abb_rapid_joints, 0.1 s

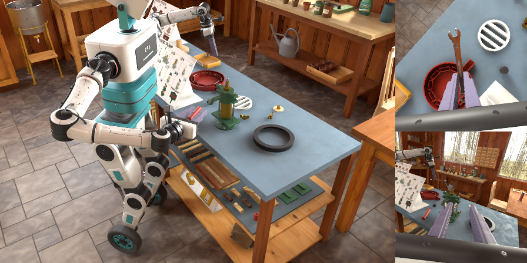R joints 66 81 -77 99 -10 62 -97, 443 -219 338, 16 98 -14, 99 -16 0, 40. L joints 119 117 -102 118 -99 93 12, 295 555 229, 26 6 -96, 20 -98 -1, 12. Torso joints 384. Base. Camera 785 -1251 1037, -26 77 -59, 95 31 -1
T_ROB_R: MoveAbsJ [66.2,80.8,-76.6,98.9,-9.5,61.7,-96.5], vmax, fine, tool0;
T_ROB_R: g_MoveTo 39.9;
T_ROB_L: MoveAbsJ [118.6,117.4,-101.6,118.0,-98.8,93.2,12.3], vmax, fine, tool0;
T_ROB_L: g_MoveTo 11.9;
Set_torso [384.4];
Set_base [0.0,0.0,0.0];

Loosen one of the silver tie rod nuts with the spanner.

T_ROB_R: MoveAbsJ [66.3,80.9,-76.5,99.0,-9.5,61.8,-96.5], vmax, fine, tool0;
T_ROB_L: MoveAbsJ [119.7,110.0,-101.9,123.8,-96.7,95.3,28.3], vmax, fine, tool0;
T_ROB_L: g_MoveTo 0.0;
